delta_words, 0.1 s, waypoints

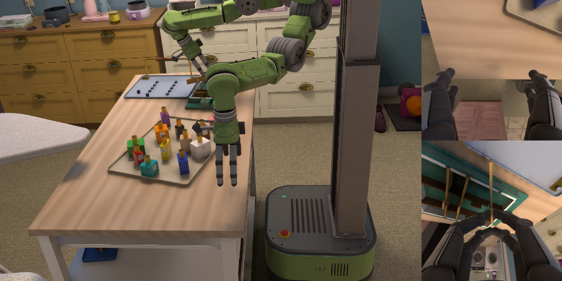R -85 672 1786, 44 89 12, -25 0 97, 0, tips 18 -6 146, 18 7 146, -18 6 145, -18 -4 145. L -11 673 1033, 0 100 0, 14 0 99, 126, tips 18 74 147, 18 -74 147, -18 -74 147, -18 74 147. Base. Camera 768, -5 49 87, 100 9 0

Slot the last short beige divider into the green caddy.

R right 10 up 1 near 3 cw 6t500524485i500464474m500466476r500534476 L right 0 tipaway 0 B501500500
